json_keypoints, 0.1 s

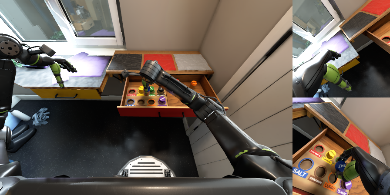R 516 2 130, 1 1 -100, 100 -2 1, 32, tips 15 21 124, 24 68 125, 6 70 125, -10 43 56, -22 42 51. L 480 383 239, 0 0 -100, -100 0 0, 96, tips 15 12 123, 21 -106 124, 4 -106 125, -13 -107 122, -28 -104 102. Base. Head 0 50. Camera 99 2 542, 64 0 -77, 0 -100 0
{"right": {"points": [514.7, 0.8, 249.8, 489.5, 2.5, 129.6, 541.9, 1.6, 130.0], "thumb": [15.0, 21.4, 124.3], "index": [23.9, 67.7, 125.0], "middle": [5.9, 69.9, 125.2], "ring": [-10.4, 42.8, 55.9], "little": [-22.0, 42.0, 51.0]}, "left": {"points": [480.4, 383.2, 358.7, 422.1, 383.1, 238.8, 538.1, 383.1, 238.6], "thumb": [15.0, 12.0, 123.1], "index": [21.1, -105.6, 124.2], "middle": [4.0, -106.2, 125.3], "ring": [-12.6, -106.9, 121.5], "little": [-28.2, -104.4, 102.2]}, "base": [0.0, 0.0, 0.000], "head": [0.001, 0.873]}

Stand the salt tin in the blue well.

{"right": {"points": [506.9, 35.0, 249.6, 489.0, 35.9, 129.5, 526.3, 37.6, 129.7], "thumb": [16.0, 38.7, 120.3], "index": [22.9, 60.9, 123.1], "middle": [5.6, 61.6, 122.5], "ring": [-10.6, 42.4, 56.0], "little": [-21.4, 41.2, 51.2]}, "left": {"points": [480.2, 383.1, 358.8, 422.1, 383.0, 238.9, 538.1, 383.0, 238.8]}, "base": [0.0, -0.1, -0.001], "head": [0.004, 0.872]}
